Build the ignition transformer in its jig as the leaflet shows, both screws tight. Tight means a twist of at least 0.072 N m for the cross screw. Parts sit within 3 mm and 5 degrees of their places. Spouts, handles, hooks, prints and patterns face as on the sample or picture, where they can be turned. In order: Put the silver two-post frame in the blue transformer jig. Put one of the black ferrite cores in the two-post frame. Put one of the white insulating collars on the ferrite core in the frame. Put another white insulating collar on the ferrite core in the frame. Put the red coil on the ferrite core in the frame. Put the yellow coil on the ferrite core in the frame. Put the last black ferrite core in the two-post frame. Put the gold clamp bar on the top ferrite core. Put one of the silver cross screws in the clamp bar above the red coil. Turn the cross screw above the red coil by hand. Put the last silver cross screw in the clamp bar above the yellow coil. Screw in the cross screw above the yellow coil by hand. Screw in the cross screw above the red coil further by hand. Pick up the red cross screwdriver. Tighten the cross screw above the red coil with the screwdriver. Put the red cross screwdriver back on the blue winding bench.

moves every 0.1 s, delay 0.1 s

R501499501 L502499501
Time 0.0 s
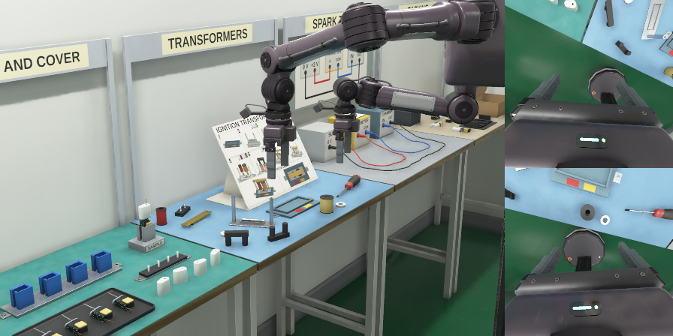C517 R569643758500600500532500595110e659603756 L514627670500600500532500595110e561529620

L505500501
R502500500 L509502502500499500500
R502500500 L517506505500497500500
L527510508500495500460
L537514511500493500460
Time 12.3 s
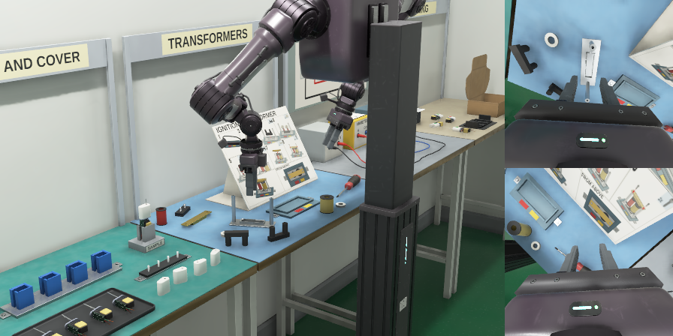C517 R564652825459591490478500597040e634526839 L496664736500600500522500598043e473578667

L500503499
L500509499501500500500
L500518499
L500526498
L501532499
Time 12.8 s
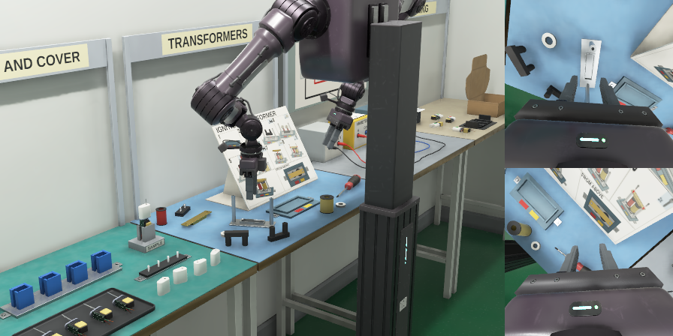C517 R564652825459591490478500597040e634526839 L496668736500600500522500598043e474579666

L500535499
L500532499
L500526499
L500517499
L500509499500500500460
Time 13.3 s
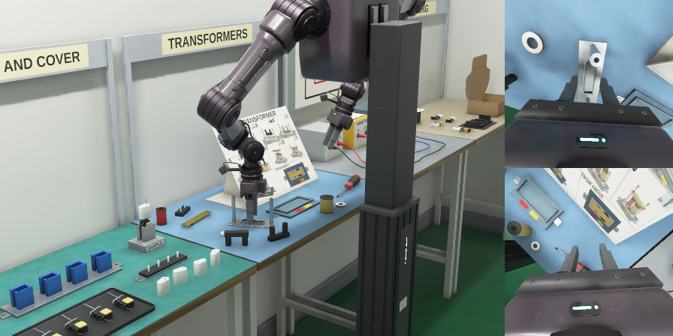C517 R564652825459591490478500597040e634526839 L496685736500600500522500598043e478583668

L501504498500500500460
L501501499501500500460
Le497499502
L500499499500500500500
L499499499500500500464
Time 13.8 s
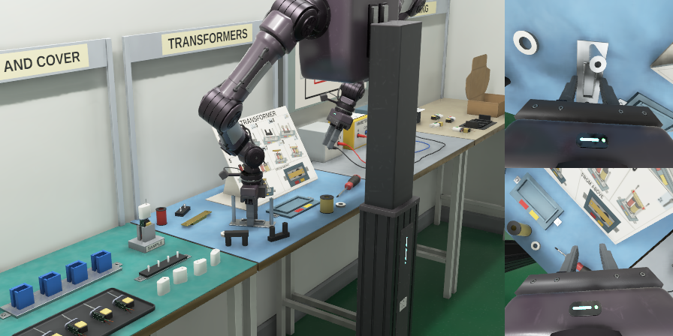C517 R564652825459591490478500597040e634526839 L497688736500600501522499598036e478584669

L500500498
hold
L500499498
L500495498500501500500
L500489499500504500500
L504485504500513500500
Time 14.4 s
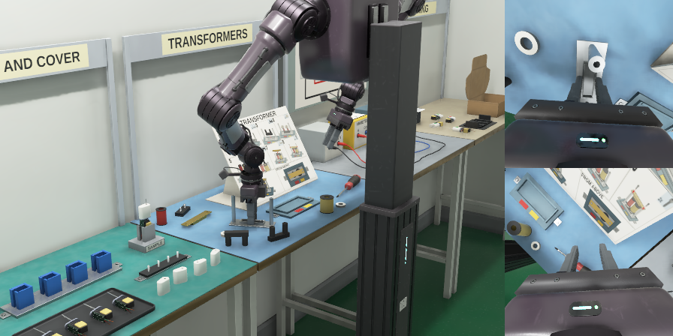C517 R563652825459591490478500597040e634526839 L496688736500600500523500597025e477583669

L508484509500523500500
L513488513500527500500
L515492516500526500500e495501522
L517494517500526500500e496502525
L517494517500526500500e498502525
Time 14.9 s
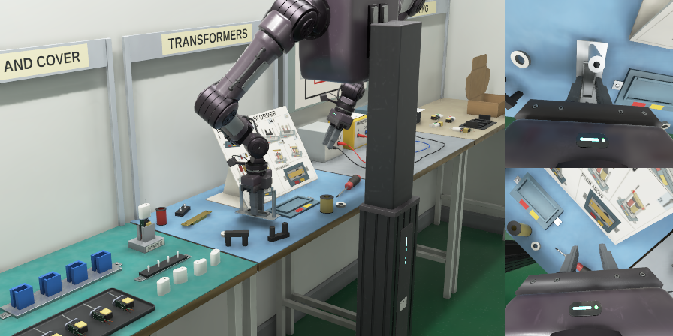C517 R564652825459591490478500597040e634526839 L501682741500600500558500581025e475583675

L517495517500527500500
L516495517500526500500
L517495517500526500500
L517494517501526500500
L517494517501526500500
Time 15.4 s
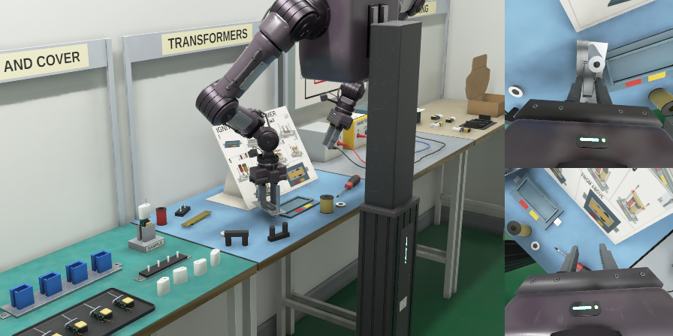C517 R564652825459591490478500597040e634526839 L511680751500600500591500542025e475584689

L517495516500526500500e502497530
L517495517500526500500
L516495518500526500500
L517494517500527500500
L516494516500527500500
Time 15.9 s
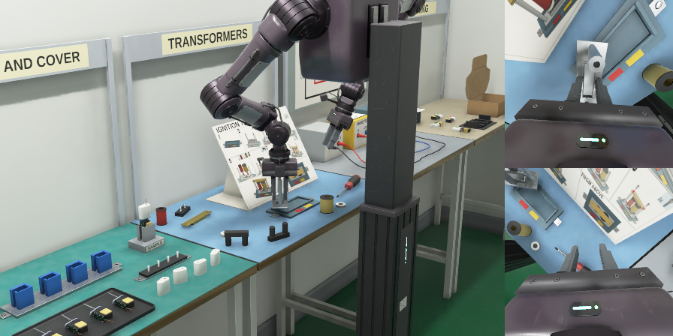C517 R564652825459591490478500597040e634526839 L520678762500600500600500493025e477583704

L516494517500526500500
L517496516500525500500
L514502514501523500500
L510508510501519500500
L505510504500510500500
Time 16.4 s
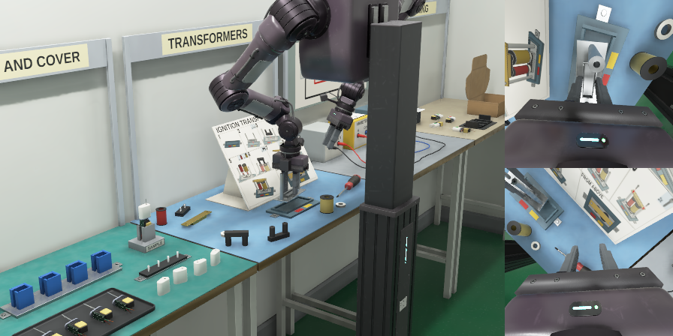C517 R564652825459591490478500597040e634526839 L529677771500600500584500446025e482581717

L502509501500503500500
L500506499
L500502498
hold
hold
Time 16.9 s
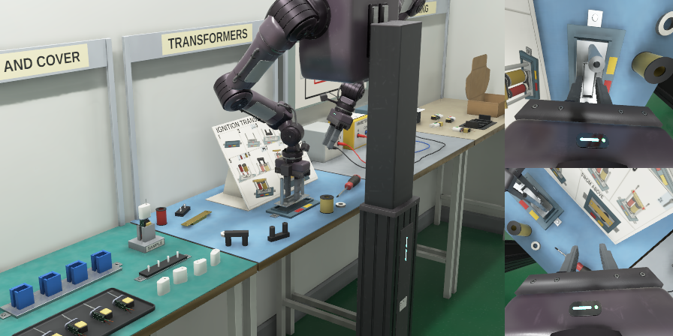C517 R563652825459591490478500597040e634526839 L530682772500600500579500438025e485582720

hold
L501502499
L501506498e502499504
L500507498
L500506499
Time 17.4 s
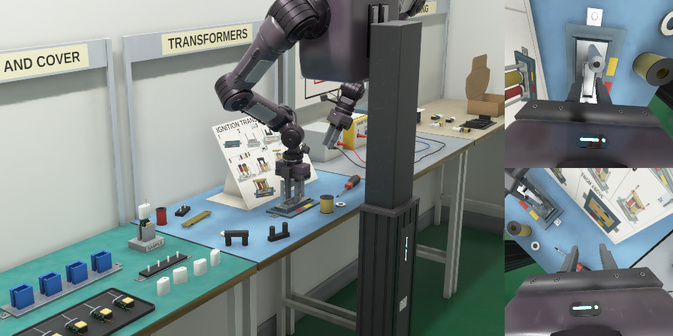C517 R564652825459591490478500597040e634526839 L530684772500600500579500439025e485582720

L501505498
L500506498500500500510
L500503498500500500505
hold
hold
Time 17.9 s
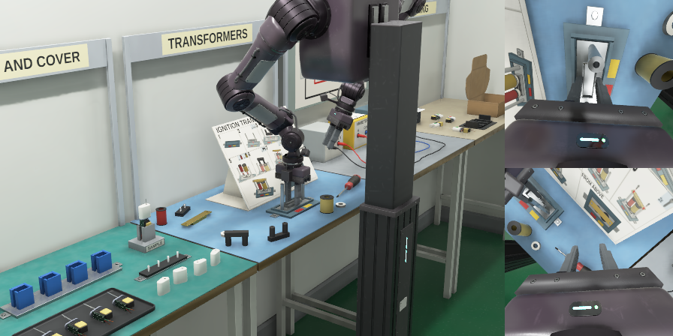C517 R564652825459591490478500597040e634526839 L530686772500600500579500438025e486582721

hold
hold
hold
L499496499
L499490499
L500478499
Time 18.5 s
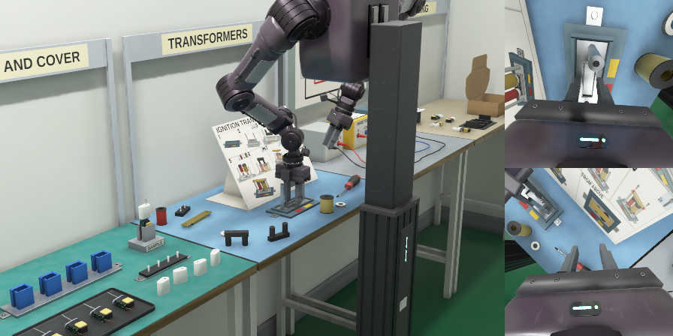C517 R564652825459591490478500597040e634526839 L530685772500600500579500439030e486582721

L500468498
L500458498
L499453497500500500508e486486503
L498456488500503500500e480477506
L495466475500505500500e474468505
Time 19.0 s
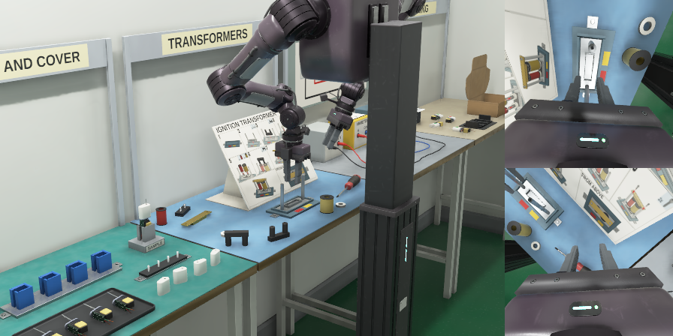C517 R564652825459591490478500597040e634526839 L530665772500600500579500438030e480578720

L493484461500506500500e472469496
L490500451499506500500e476482482
L490507448499505500500e480494470
L490509448500505500500e484501461
L490509449500506500500e486501457
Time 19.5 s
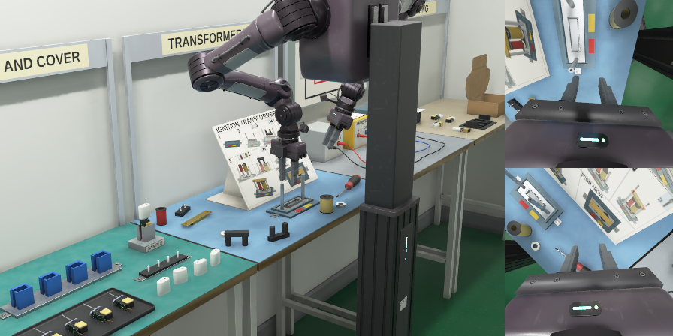C517 R563652825459591490478500597040e634526839 L525660749500600500572500430038e466566713

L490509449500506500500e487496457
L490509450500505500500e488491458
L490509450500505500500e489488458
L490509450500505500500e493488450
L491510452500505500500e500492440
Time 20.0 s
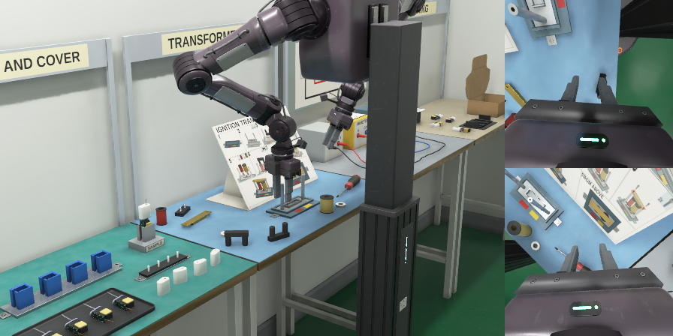C517 R564652825459591490478500597040e634526839 L519666722500600500564500423038e459563689

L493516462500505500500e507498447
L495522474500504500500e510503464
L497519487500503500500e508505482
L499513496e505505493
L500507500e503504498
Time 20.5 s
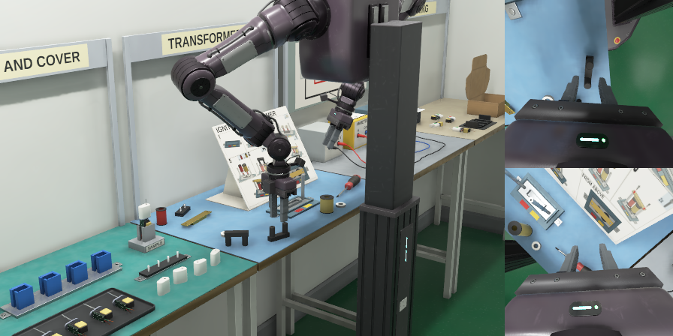C517 R564652825459591490478500597040e634526839 L516675707500600500559500419038e462563667

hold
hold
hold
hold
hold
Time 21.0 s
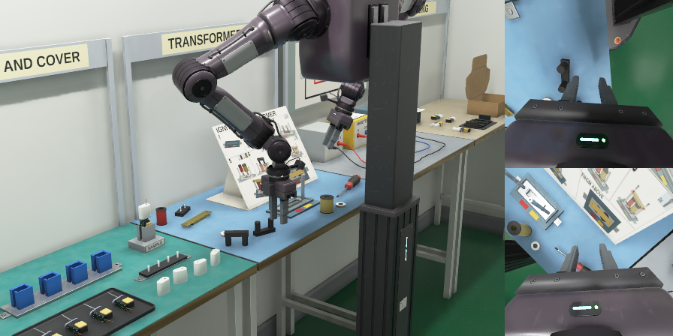C517 R564652825459591490478500597040e634526839 L516676707500600500558500419038e462564666

hold
hold
L497500502
L493499506500501500500
L487499512500502500500
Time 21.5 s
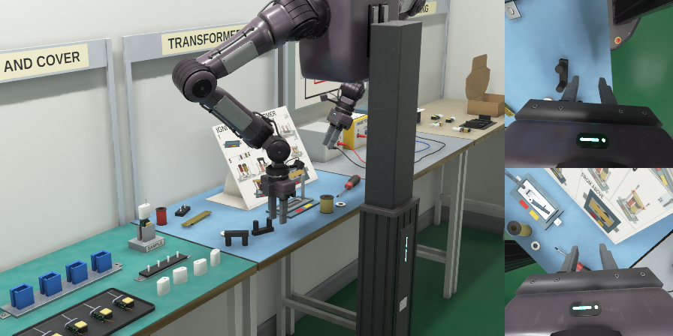C517 R564652825459591490478500597040e634526839 L515676708500600500558500419038e462564666

L481501517500503500500
L479508520500503500500
L482515517500502500500
L489521510
L497522503e503509512
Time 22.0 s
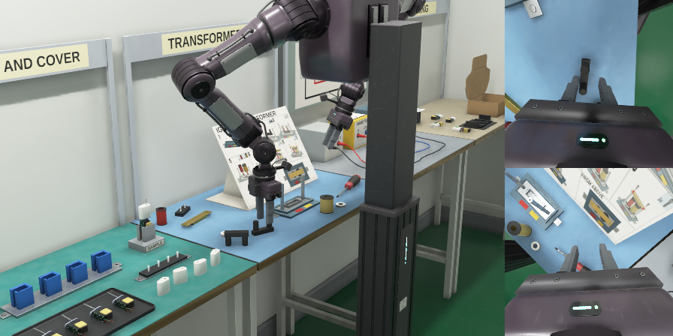C517 R563652825459591490478500597040e634526839 L505680717500600500555500416038e461565671

L501517498e502507509
L500511498
L500505499
hold
hold
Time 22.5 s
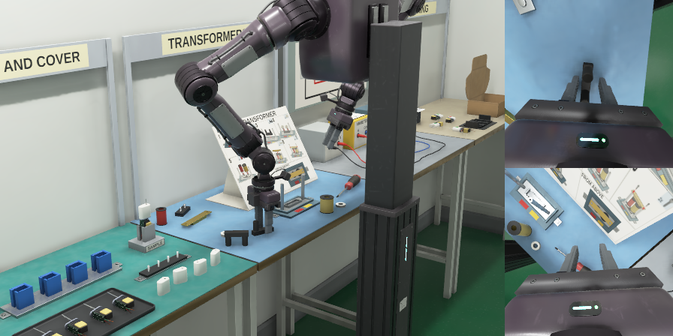C517 R564652825459591490478500597040e634526839 L505687718500600500555500416038e463568675

L500500499501500500462
hold
hold
hold
hold
hold
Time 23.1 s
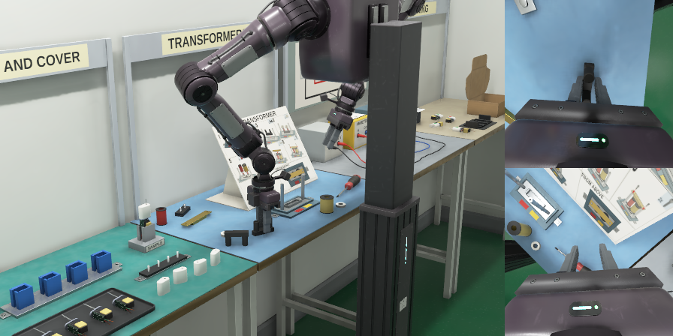C517 R564652825459591490478500597040e634526839 L505687718500600501555500416018e463568675

hold
hold
L501497498
L501492498
L500484505500499500500
L500476515500498500500
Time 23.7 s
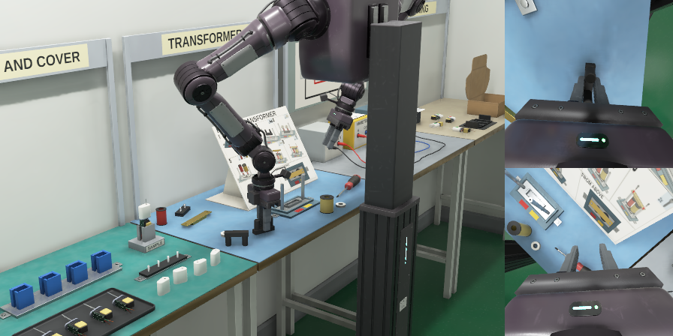C517 R564652825459591490478500597040e634526839 L505685718500600500555500416017e462567674

L501471527500497500500
L503470537500496500500
L504470543499495501500
L507469544499495500500e500503539
L510469542500496500500e501500541
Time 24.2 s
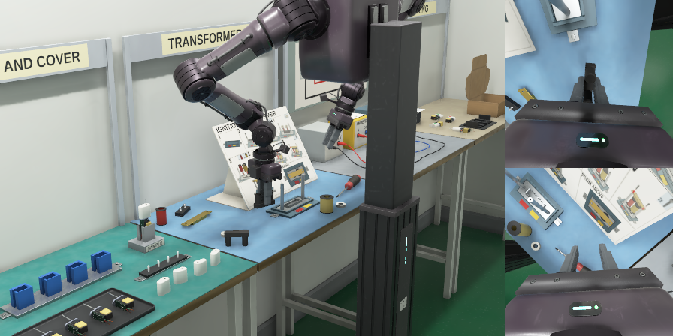C517 R563652825459591490478500597040e634526839 L507669736500600500561500421017e461567683

L512469540500496500500e504500541
L517469539500495500500e504495547
L521468538500495500500e504483556
L526472535500495500500e507475560
L532479533500494500500e514475559
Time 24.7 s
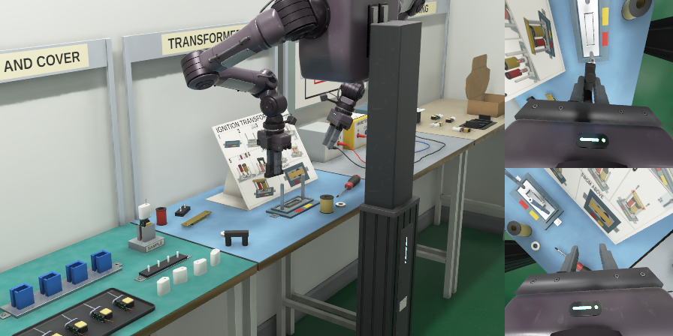C517 R563652825459591490478500597040e634526839 L516652759500600500567500426017e463564708

L531497528500494500500e521491546
L525522522501493500500e525511528
L517541514501493500500
L510549507501494500500
L504547502501496500500
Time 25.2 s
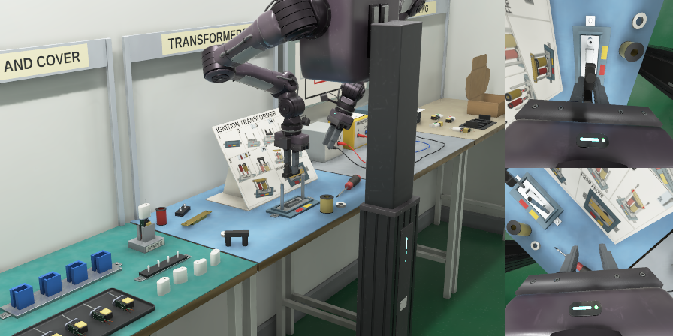C517 R564652825459591490478500597040e634526839 L529662772500600499576500435017e474563729

L501540500501497500500
L500529499501498500500
L500518498
L500510498
L500505498
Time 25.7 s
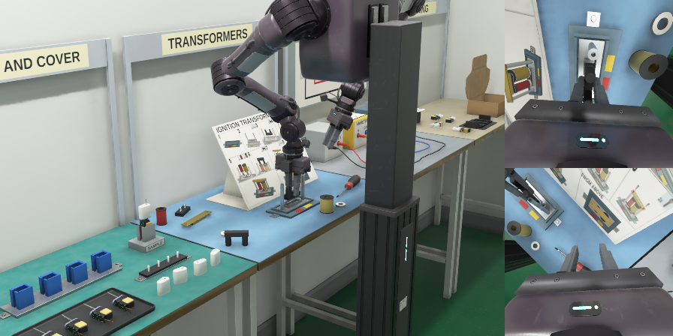C517 R564652825459591490478500597040e634526839 L530679772500600500579500438017e481572728

hold
hold
L500499499500499500500
hold
hold
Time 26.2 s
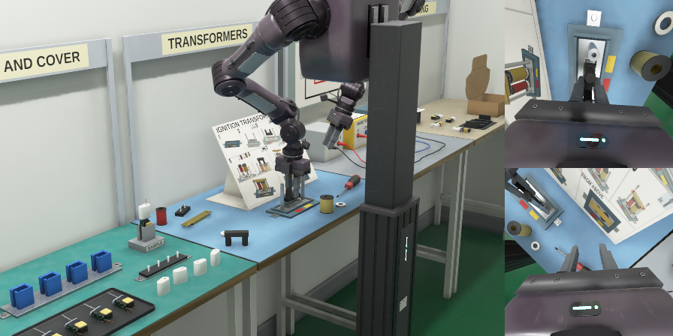C517 R564652825459591490478500597040e634526839 L530680772500600500579500439017e482573728

L501503499
L501507500
L501508500e506501505
L501507499
L500505498
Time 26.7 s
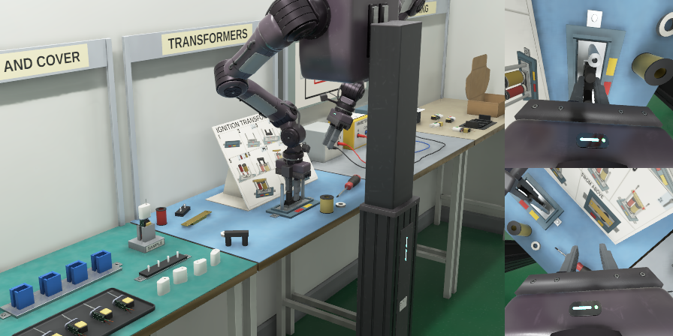C517 R564652825459591490478500597040e634526839 L530683773500600500579500439017e483574729

L500505498500500500510
L500503499499500500509
hold
L500500499500500500500
hold
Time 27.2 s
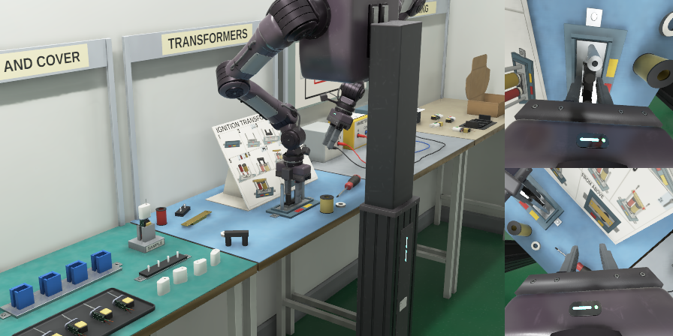C517 R564652825459591490478500597040e634526839 L530685772500600499579500439027e484574729

L500494499
L500488498500500500527
L499478497
L495473493
L483483480
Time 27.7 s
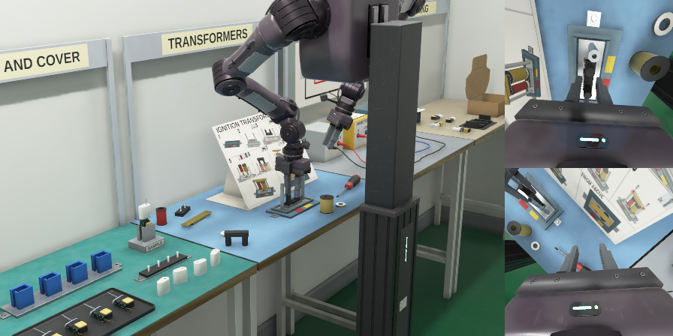C517 R564652825459591490478500597040e634526839 L530678772500600500579500439033e482573729

L470496466e471489474
L464502459e469488468
L465502459e472488465
L465502460e475487463
L465502460e478485463
